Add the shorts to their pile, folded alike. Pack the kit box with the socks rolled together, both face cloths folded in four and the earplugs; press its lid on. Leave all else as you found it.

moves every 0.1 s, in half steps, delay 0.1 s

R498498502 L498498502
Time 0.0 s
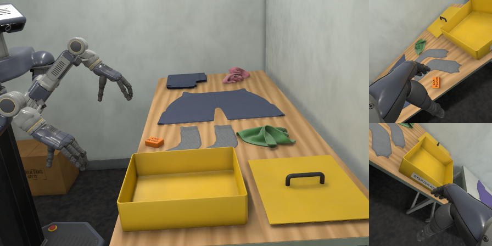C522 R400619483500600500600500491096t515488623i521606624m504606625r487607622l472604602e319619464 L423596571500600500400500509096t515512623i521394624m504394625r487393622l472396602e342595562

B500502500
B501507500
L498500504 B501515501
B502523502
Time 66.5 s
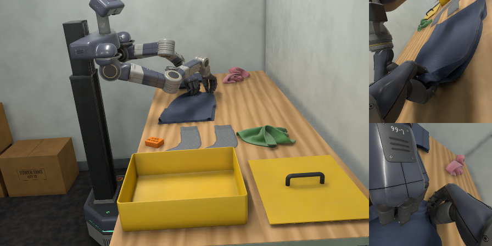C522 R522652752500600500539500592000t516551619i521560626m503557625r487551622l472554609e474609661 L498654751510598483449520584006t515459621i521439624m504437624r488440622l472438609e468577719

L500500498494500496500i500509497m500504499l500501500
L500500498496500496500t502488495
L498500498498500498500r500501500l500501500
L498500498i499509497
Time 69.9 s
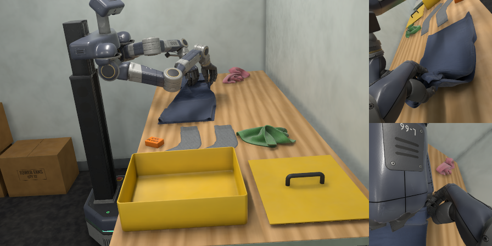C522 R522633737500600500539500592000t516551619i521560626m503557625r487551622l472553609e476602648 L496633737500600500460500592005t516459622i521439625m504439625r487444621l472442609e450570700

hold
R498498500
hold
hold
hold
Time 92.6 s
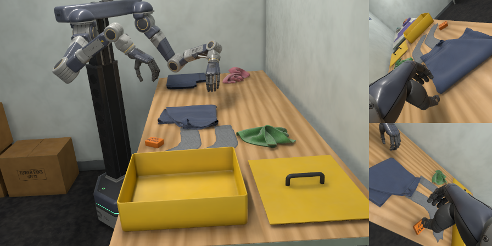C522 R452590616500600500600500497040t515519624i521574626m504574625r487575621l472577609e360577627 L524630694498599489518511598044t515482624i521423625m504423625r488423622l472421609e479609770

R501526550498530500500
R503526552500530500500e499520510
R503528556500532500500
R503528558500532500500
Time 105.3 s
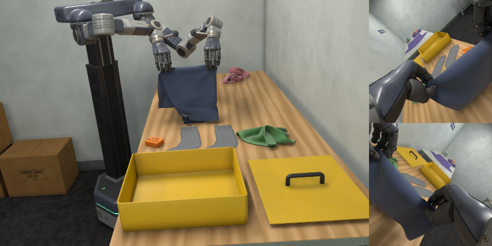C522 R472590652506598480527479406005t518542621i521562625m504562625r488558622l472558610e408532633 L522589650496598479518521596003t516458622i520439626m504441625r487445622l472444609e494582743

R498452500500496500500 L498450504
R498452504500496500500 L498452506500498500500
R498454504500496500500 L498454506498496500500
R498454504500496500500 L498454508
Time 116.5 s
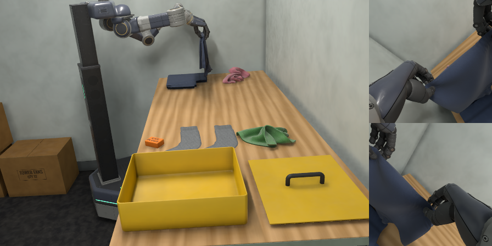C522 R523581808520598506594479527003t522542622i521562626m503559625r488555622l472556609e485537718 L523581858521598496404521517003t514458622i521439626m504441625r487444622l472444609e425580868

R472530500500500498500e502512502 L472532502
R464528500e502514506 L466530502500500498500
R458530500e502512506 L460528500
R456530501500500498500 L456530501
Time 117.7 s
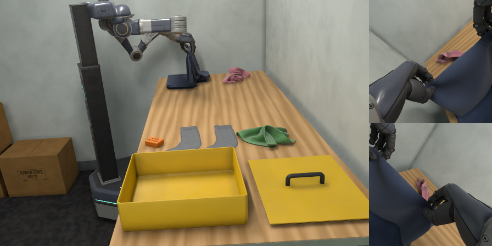C522 R499604809524597507593475526003t522542622i521562626m503559625r488555622l472556609e486548724 L499604859525597496405525517003t514458622i521439626m504441625r487444622l472444609e401605865

R458540498500500498500e500528526 L458538500
R458538500500498496500 L460538500498500498500
R460538500 L460540500498500498500
R458538500502500496500 L458538500500500496500
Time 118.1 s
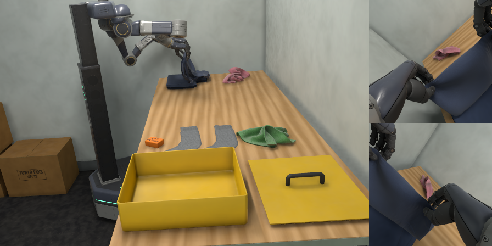C522 R490612809526596507592473527003t522542622i521562626m503559625r488555622l472556609e487554729 L491613859527596495405527517003t514458622i521439626m504441625r487444622l472444609e391613858

R458538498502500496500 L458538500500500496500
R458538498502500496500e494528532 L458538498500500496500
R458538500502500496500 L460536498500500494500
R460538500502500494500 L460536500500500494500
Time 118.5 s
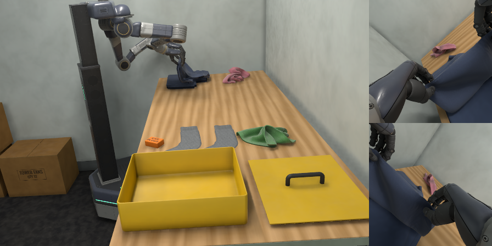C522 R481621809529595509592470526003t522542622i521562626m503559625r488555622l472556609e486561735 L482621859530595495406531517003t514458622i521439626m504441625r487444622l472444609e380618849

R462538500 L462536500498500496500
R462536500500500496500 L462538500498500496500
R462536498502500494500e486530535 L464536500500500496500
R464536498502500494500 L464534500500500496500
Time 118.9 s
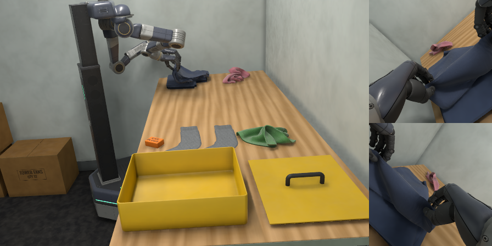C522 R473630809533594509590466526003t522543622i521562626m503559625r488555622l472556609e483569742 L474630859534594494408534516003t514458622i521439626m504441625r487444622l472444609e371621837

R466534500502500496500 L464534500500500494500
R466534500502500494500 L466534500500500494500
R468534500502500494500 L468534500498500494500
R468532500502500494500 L468532500498500494500
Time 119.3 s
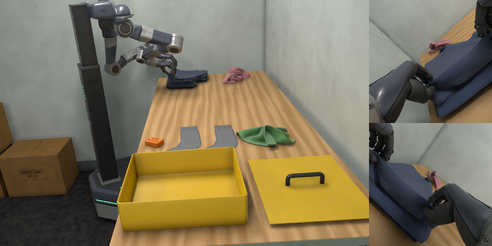C522 R465637809537592511589461526003t522543622i521562626m503559625r488555622l472556609e479576749 L466637859538592494409538516003t514458622i521439626m504441625r487444622l472444609e366622826

R470530498502500494500e480526527 L470530500500500494500
R472530500502500494500 L472530500500500494500
R474526500502500494500 L474528502498500494500
R482516499 L482518499
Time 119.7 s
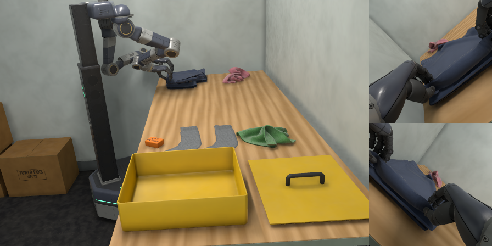C522 R460644809541590512587457525003t522543622i521562626m503559625r488555622l472556609e474583754 L460644859542590493411543515003t514458622i521439626m504441625r487445622l472444609e363621817

L492508498500500500500
hold
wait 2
R498498500t496517493i499484495 L498504498
R498498500498500502500t495511496i499487496m501495498r500501499l500501500 L498502498t503488496i499513496m500506498r501500499l500499500
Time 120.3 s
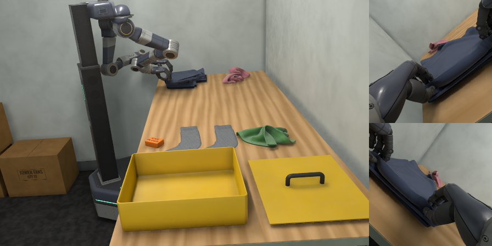C522 R458645809543590512586456524003t522543622i521562626m503559625r488555622l472556609e473585756 L459645859544589492412545515004t514458622i521438626m504440625r487445622l472444609e363620815

R498498500t494499500i499494498m501500499r500505499l500506500 L496502498500500504500t502501500i500505498m500501499r501496499l500494500
R498496498500500502500t493490502i500499499m500503500r500507500l500506500 L496502498t501509502i500501499m500498500r500493499l500494500
R498496498500500502500t494489502i500501499m500503500r500507500l500507500 L498500498t501511502i500499499m500497500r500493500l500493500
R498496500500500502500t495488501i500504500m500505500r500506500l500506500 L498498498500502502500t500511502i500497500m500495500r500494500l500493500
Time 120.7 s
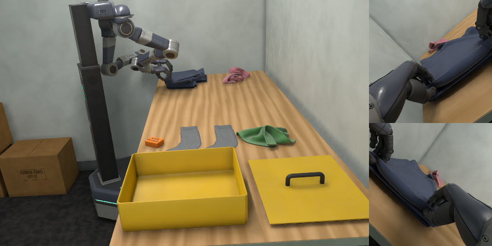C522 R458645809542590512587457525008t518538623i521561625m504561625r488559621l472561609e473585756 L459645859543590493411543515009t515462623i521438625m504440625r488441621l472439609e363620815

R498496500t497491500i500505500r500504500l500505500 L498496498t500509501i500496500r500496500
R498496498t499495500i500505500m500504500r500504500l500505500 L498494498500500502500t500505500i500495500m500496500r500496500l500495500
R498496498500500502500t501498500i500504500m500504500r500504500l500505500 Li500495500m500497500r500496500l500496500
R496496498t501498500i500504500m500504500r500505500l500505500 L498496498502500502500t500502500i500496500m500496500r500496500l500495500
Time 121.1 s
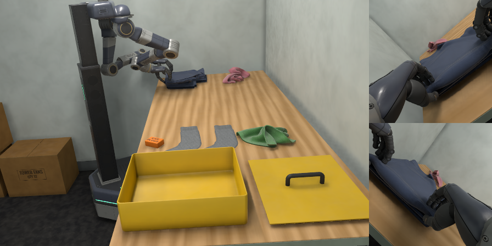C522 R458644810541591512587458525025t514526624i521566625m504566625r488566622l472568610e473584755 L458644859542591492411542516025t515474625i521434625m504435625r487434621l472432609e363620815

R496496500t501497500i500504500m500504500r500505500l500504500 L498494498t500503500i500497500m500496500r500496500l500496500
R498496500t500496500i500504500m500504500r500504500l500504500 L498494498500500502500t500504500i500497500m500495500r500496500l500496500
R496494498498500502500t500496500i500504500m500504500r500504500l500504500 L496494498r500496500l500497500
R482488499498500506500t500496500i500503500m500504500r500503500l500504500 L484490499500500506500t500504500i500497500m500496500r500496500l500496500
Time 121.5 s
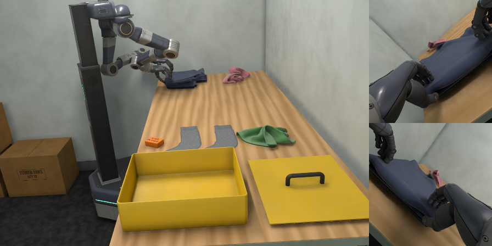C522 R457644810540591512588459525033t515523624i521571625m504571625r488572622l472574610e473584755 L458643859540591493410541516033t515477624i521429625m504429625r487429621l472427609e363620816

R470482500497500512500i500503500m500503500r500503500 L472486500503500510500t500504500i500497500m500497500r500497500
R470478498495498514500e504492500 L472480500503498514500r500498500l500497500
R478472495495496514500t500499500e512484495 L478476497503496516500l500499500
R485464491495496516500 L484472497503496516500
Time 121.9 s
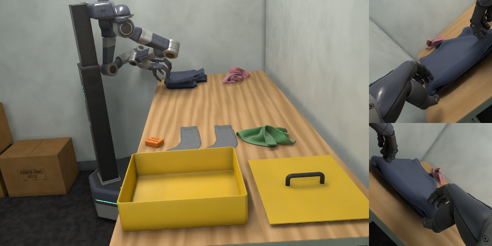C522 R452640809532594509590466527041t515519624i521575625m504575625r487576622l472577610e473584755 L453641859534594494407534516041t515481624i521425625m504425625r487425621l472423609e363620815

R489460485495494518500 L488468495503494516500
R493458482495494516500 L492462494503492516500
R495458480495494514500 L496460492503494516500
R499456480497492512500e520472469 L498458492501494514500
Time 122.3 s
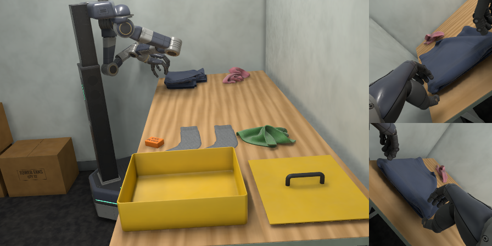C522 R449632807520598506593479531041t514519624i521575625m504575625r487576622l472577610e477580750 L450634859522597498403523512041t515482624i521425625m504425625r487425621l472422609e363621818

R503456480497492510500e520468469 L500458494501494512500
R507458478496492508500 L504456494501496510500
R511458475496492506500 L506456492500496508500
R515456475496492506500 L510456491500496508500
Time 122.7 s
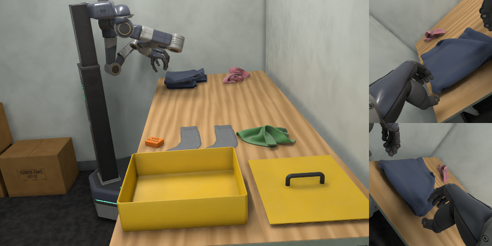C522 R450623802511599504592488537041t514519624i521575625m504575625r487576622l472577610e481574743 L450625858513599499401513508041t515482624i521425625m504425625r487424621l472422609e367622828

R519456475496494506500 L512454491500496508500
R523458475498494506500e512464439 L514454493500496508500
R525460475498492506500e508462433 L516456493500498508500
R526462472496492506500e502466430 L518456493500498508500e546480569
